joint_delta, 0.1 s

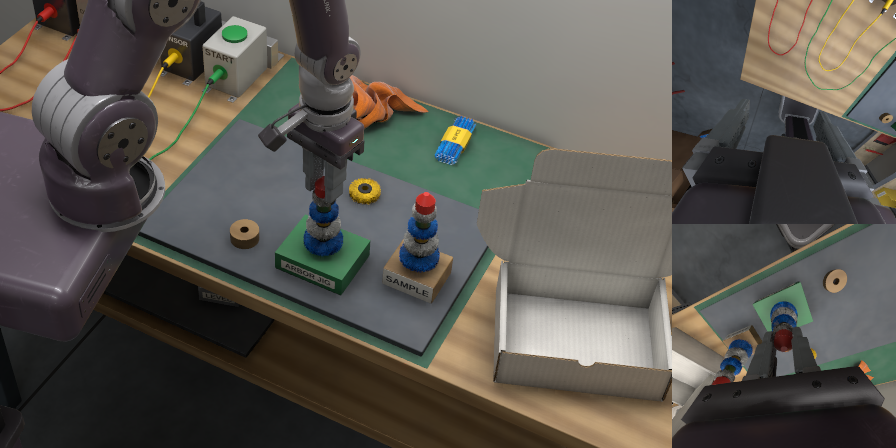R joints 33 29 29 110 0 12 -10, 330 -367 170, 0 0 -100, 41 91 0, 25. L joints 8 23 15 98 0 45 -8, 459 243 317, 0 0 -100, 0 -100 0, 94. Torso joints 836. Base. Camera -748 -676 1229, 68 18 -71, 29 -96 3

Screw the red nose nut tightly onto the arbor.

R501500500499501501534492 B500500500
